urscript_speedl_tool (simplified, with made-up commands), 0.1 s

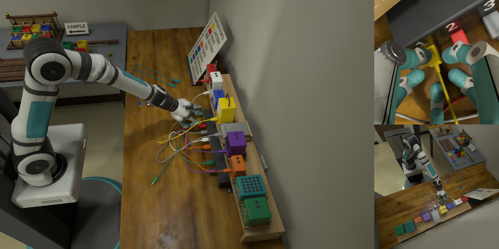R 50 875 739, 66 73 16, -71 68 -16, 35, tips 0 -23 146, 23 -7 146, 14 19 146, -17 25 144, -23 -7 146. Base. Camera 906, 1 78 63, 100 -1 0

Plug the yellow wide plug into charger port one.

speedl(in_tool([0.000, -0.018, -0.057, 0.00, 0.00, 0.00]), a=5)
rq_move(191)
set_thumb([0.000, 0.000, 0.000])
set_index([0.012, -0.007, 0.001])
set_middle([0.006, 0.011, 0.004])
set_ring([0.000, 0.000, 0.000])
set_little([-0.014, -0.006, 0.000])
set_base([0.000, 0.000, 0.00])
